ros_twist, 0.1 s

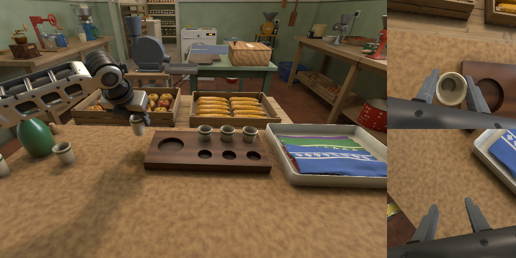R 376 -265 934, 12 40 -91, 95 -30 0, 46. L 558 312 878, 50 4 -87, 8 -100 0, 42. Base. Head 15 33. Camera 126 23 1166, 81 22 -54, 26 -97 0

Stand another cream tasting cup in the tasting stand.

right_twist: {linear: {x: 0.000, y: 0.000, z: 0.000}, angular: {x: 0.00, y: 0.00, z: 0.00}}
right_gripper: {position: 0.046}
left_twist: {linear: {x: -0.049, y: -0.212, z: 0.002}, angular: {x: -0.02, y: -0.03, z: -0.24}}
left_gripper: {position: 0.038}
cmd_vel: {linear: {x: 0.000, y: 0.000}, angular: {z: 0.00}}
head: {pan: 0.00, tilt: 0.00}
